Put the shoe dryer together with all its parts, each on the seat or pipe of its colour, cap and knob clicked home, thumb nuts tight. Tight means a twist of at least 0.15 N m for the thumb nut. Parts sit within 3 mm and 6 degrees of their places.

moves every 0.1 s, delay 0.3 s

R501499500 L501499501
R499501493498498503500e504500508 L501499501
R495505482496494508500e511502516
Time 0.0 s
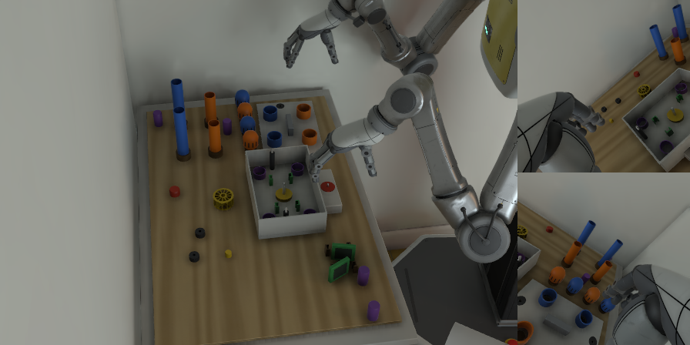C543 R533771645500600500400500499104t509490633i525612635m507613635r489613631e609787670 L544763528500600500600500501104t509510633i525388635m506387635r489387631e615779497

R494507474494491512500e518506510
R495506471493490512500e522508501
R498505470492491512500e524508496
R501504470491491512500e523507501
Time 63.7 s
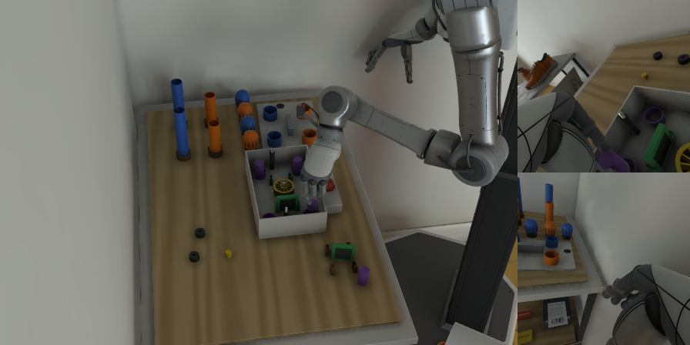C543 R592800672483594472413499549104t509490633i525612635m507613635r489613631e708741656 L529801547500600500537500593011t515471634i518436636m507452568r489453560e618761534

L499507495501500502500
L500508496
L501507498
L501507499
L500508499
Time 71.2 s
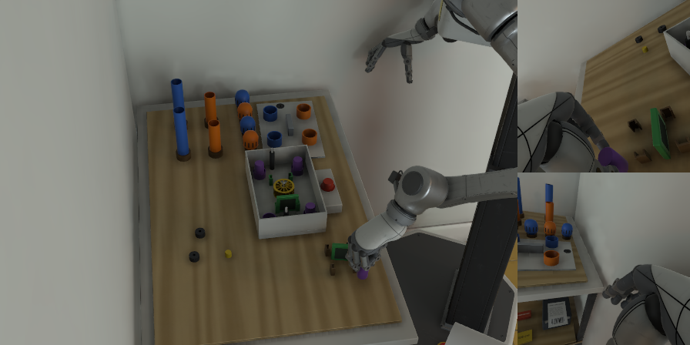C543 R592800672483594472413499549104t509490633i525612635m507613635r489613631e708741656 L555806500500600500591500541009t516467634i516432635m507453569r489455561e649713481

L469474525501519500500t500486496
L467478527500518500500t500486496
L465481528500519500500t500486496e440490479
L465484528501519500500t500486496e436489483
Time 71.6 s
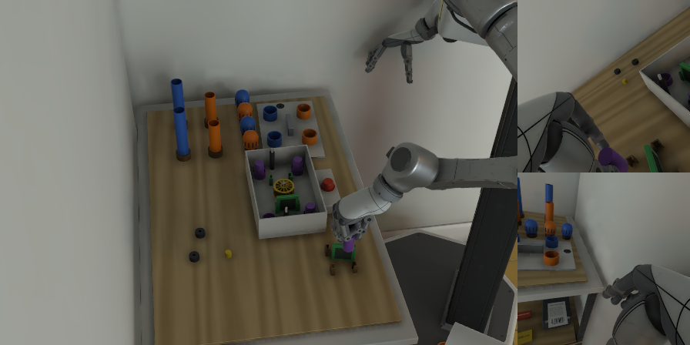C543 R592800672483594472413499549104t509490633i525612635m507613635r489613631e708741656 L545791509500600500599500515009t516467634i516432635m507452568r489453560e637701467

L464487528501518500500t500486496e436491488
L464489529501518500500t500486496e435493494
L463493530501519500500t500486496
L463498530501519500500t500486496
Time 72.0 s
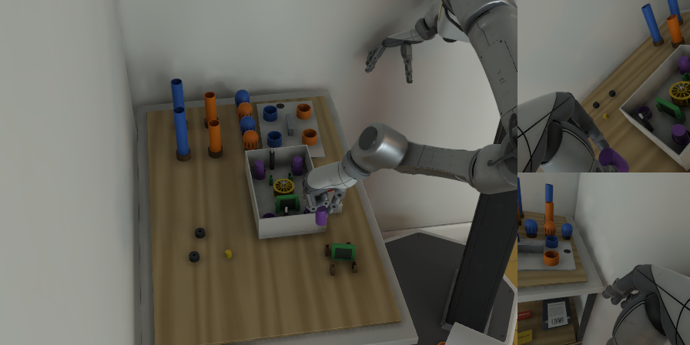C543 R592800672483594472413499549104t509490633i525612635m507613635r489613631e708741656 L530783521500600500599500487009t516467634i516432635m507452568r489453560e613696459

L465508528501519500500t500486496
L468519525501519500500t500486496
L476531519501518500500t500486496
L484538513501517501500t500486496
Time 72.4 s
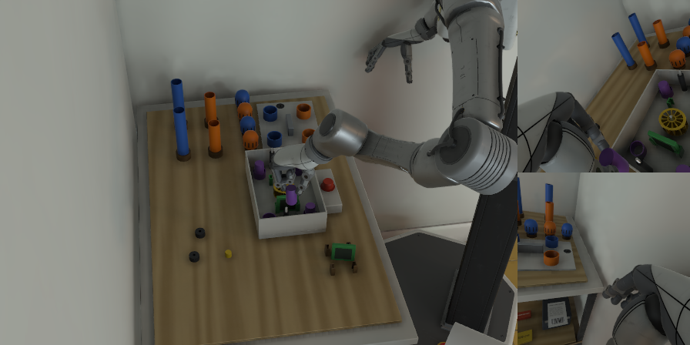C543 R592800672483594472413499549104t509490633i525612635m507613635r489613631e708741656 L512782537501600500590499456009t516467634i516432635m507452568r489453560e581695459

L492538507501515501500t500486496
L497532502501511500500t500486496
L500519500501506500500t500486496
Lt500486496
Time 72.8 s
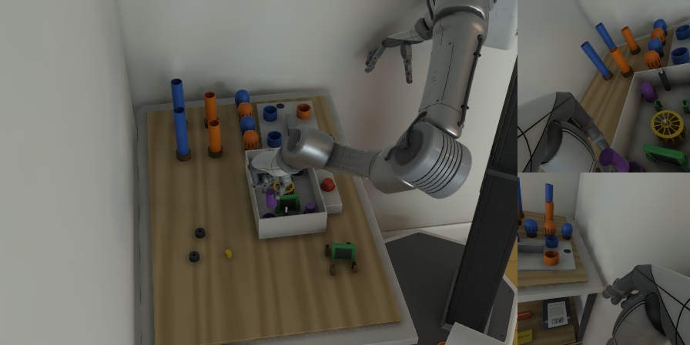C543 R592800672483594472413499549104t509490633i525612635m507613635r489613631e708740656 L504795543500600500578500437009t516467634i516432635m507452568r489453560e571701464

Lt500486496
L501500499500500500500t500486496
Lt500486496
L500501498t500486496
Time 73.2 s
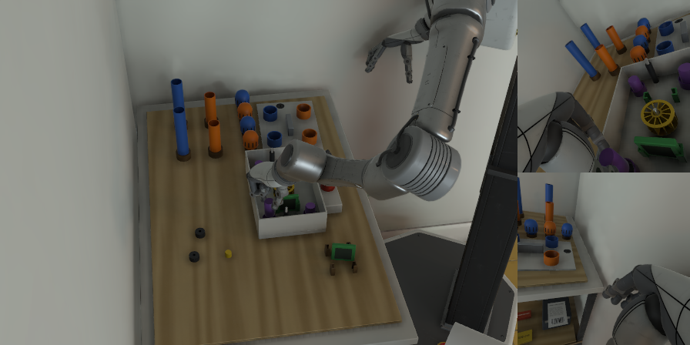C543 R592800672483594472413499549104t509490633i525612635m507613635r489613631e708740656 L504801544500600500572500431009t516467634i516432635m507452568r489453560e568705466

L500505498501500500500t500486496
L500509498502500500500t500486496
L500510498502500500500t500486496
L500509498t500486496
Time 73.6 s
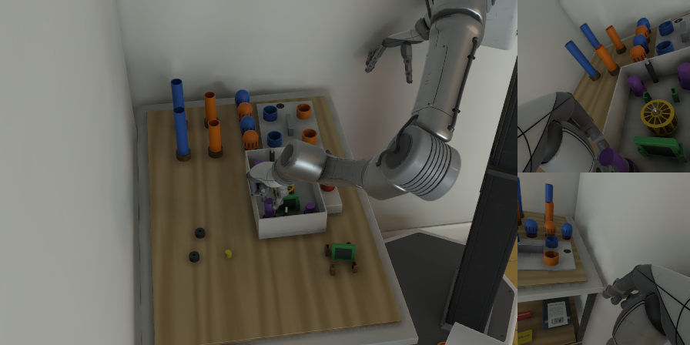C543 R592800672483594472413499549104t509490633i525612635m507613635r489613631e708740656 L504802544500600501572500431009t516467634i516432635m507452568r489453560e568705466

L501509499t500486496
L501510499t500486496
L501509499t500486496
L501506499t500486496
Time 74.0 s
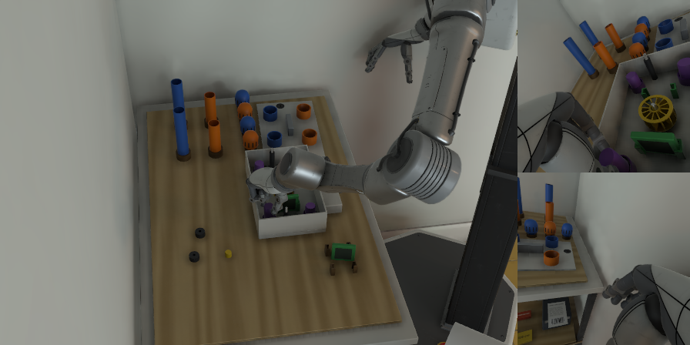C543 R592800672483594472413499549104t509490633i525612635m507613635r489613631e708740656 L504806543500600502572501431009t516467634i516432635m507452568r489453560e568708467

Lt500486496
Lt499486496
Lt499486496i502515495
Lt499486496
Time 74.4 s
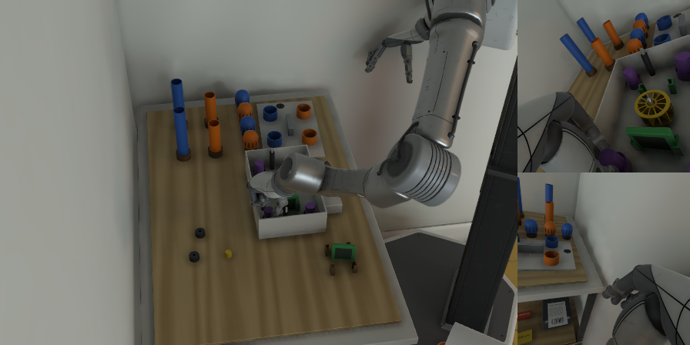C543 R592800672483594472413499549104t509490633i525612635m507613635r489613631e708740656 L504809544500600502572501431009t516467634i516432635m507452568r489453560e569711468

Lt500489497i502511497
Lt500496499i501504499
Lt500501500i500499500
hold
Li500499500
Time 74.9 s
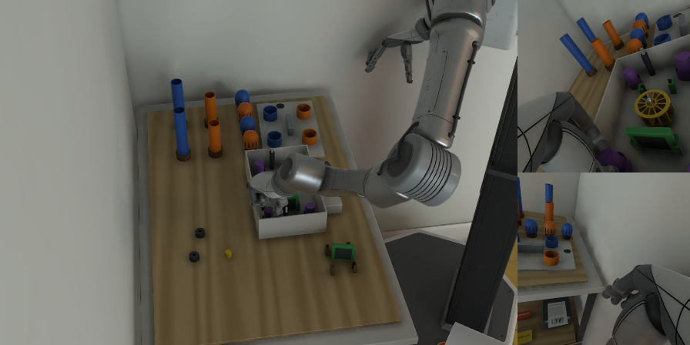C543 R592800672483594472413499549104t509490633i525612635m507613635r489613631e708740656 L504809544500600502572501431009t516468634i516432635m507452568r489453560e569711468

Lt500501500i500499500
Lt500503500i500497500
Lt499505500i499495500
Lt500503500i500496500m500500502r500501502
Li500498500m500501506r500502505
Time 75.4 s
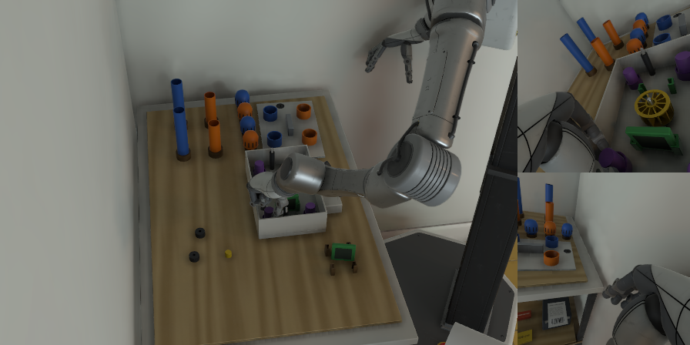C543 R592800672483594472413499549104t509490633i525612635m507613635r489613631e708740656 L504809543500600502572501431012t515469634i517430635m507452568r489453560e569711468

Lm500500506r500501506
Lm500501505r500501505
Lm500500502
Lm500500502r500501501
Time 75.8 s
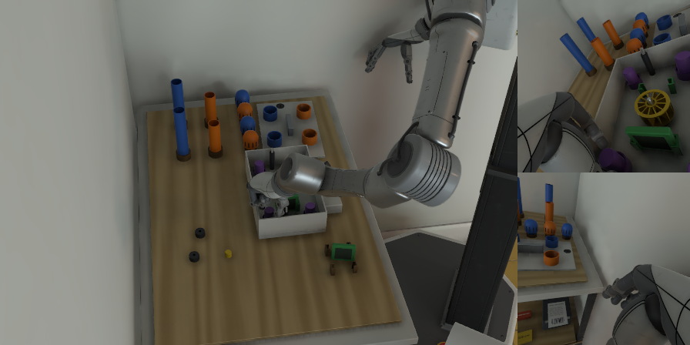C543 R592800672483594472413499549104t509490633i525612635m507613635r489613631e708740656 L504809544500600502572501431018t515473634i516426635m507452570r489454562e569711468

L500498498m500500501
L500486498
L497475495m500500501
L486476485m500500502r500501502
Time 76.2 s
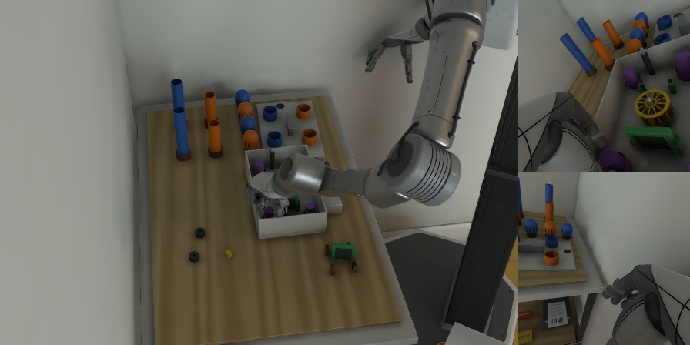C543 R592800672483594472413499549104t509490633i525612635m507613635r489613631e708740656 L504809544500600502572501431018t515473634i517425635m507453575r489456567e569710468

L475485474500500500500r500501503
L468500466499500500500m500500502
L465513465m500500502r500500502
L466521466m500500502
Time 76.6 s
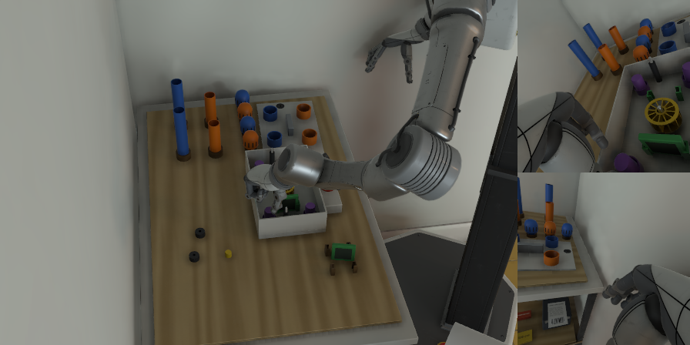C543 R592800672483594472413499549104t509490633i525612635m507613635r489613631e708740656 L499800539500600502572501431018t515473634i517425635m507453577r489456568e564700465

L470523469499500500500m500500502r500500501
L479523478
L487521485
L494514492
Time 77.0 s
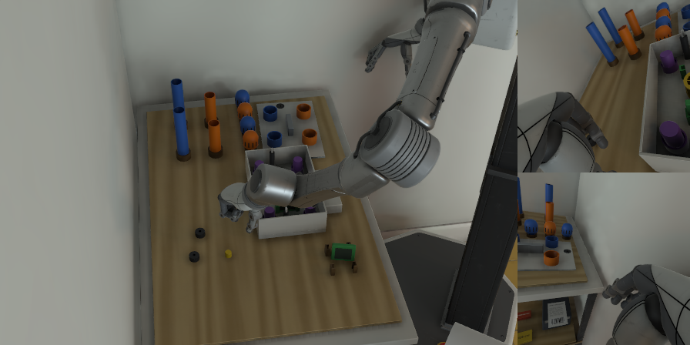C543 R592800672483594472413499549104t509490633i525612635m507613635r489613631e708740656 L486805527500600502572501431018t515473634i517425635m507453578r489457571e557697468

hold
hold
hold
hold
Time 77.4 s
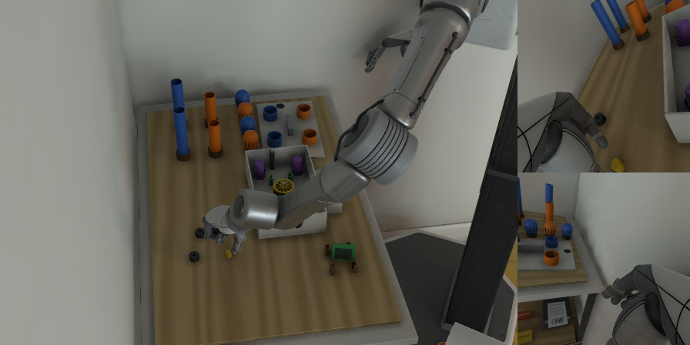C543 R592800672483594472413499549104t509490633i525612635m507613635r489613631e708740656 L479813520501600501572500431018t515473634i517425635m507453580r489457571e550700472

hold
L502501499
hold
hold
hold
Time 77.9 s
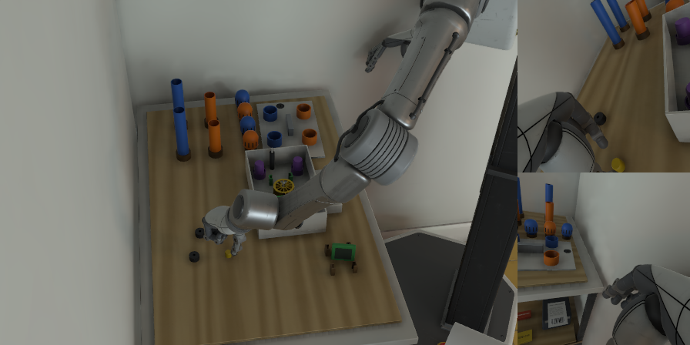C543 R592800672483594472413499549104t509490633i525612635m507613635r489613631e708740656 L480813520500600500572500431018t515473634i517425635m507453580r489457571e551701472

L500505500t501497500i500504500
L500510500499500501500t501496500i500505500
L501511500t501496500i500505500
L501509498t501496500i500505500
